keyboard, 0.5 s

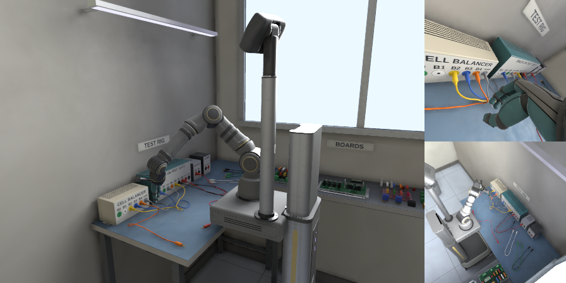R -270 524 1153, -11 99 -7, -6 7 100, 19, tips 12 23 105, 18 55 105, 4 55 106. Base. Camera 625, 0 22 98, 100 2 0

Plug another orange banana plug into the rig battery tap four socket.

> d17 r2 s36 i1 q26
